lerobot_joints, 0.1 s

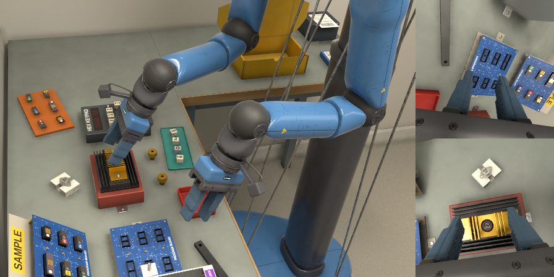R joints -36 8 92 -18 -76 -143, 520 20 114, 50 0 -87, -1 -100 0, 67. L joints 14 -20 127 0 -81 -91, 395 292 149, 43 11 -90, 87 20 44, 36. Torso joints 761. Base. Camera 633 949 895, -28 -73 -62, -95 29 8
{"right_j1.pos": -35.6, "right_j2.pos": 7.8, "right_j3.pos": 91.9, "right_j4.pos": -17.6, "right_j5.pos": -75.5, "right_j6.pos": -143.3, "right_grip.pos": 71, "left_j1.pos": 13.7, "left_j2.pos": -20.1, "left_j3.pos": 127.2, "left_j4.pos": -0.1, "left_j5.pos": -80.6, "left_j6.pos": -90.7, "left_grip.pos": 38, "t1.pos": 761.1, "forward.pos": 0.0, "left.pos": 0.0, "turn_left.pos": 0.0}

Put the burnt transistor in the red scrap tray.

{"right_j1.pos": -35.7, "right_j2.pos": 7.6, "right_j3.pos": 91.0, "right_j4.pos": -17.7, "right_j5.pos": -74.5, "right_j6.pos": -142.9, "right_grip.pos": 71, "left_j1.pos": 13.6, "left_j2.pos": -20.1, "left_j3.pos": 127.2, "left_j4.pos": -0.1, "left_j5.pos": -80.7, "left_j6.pos": -90.6, "left_grip.pos": 38, "t1.pos": 761.1, "forward.pos": -0.1, "left.pos": 0.1, "turn_left.pos": 0.0}
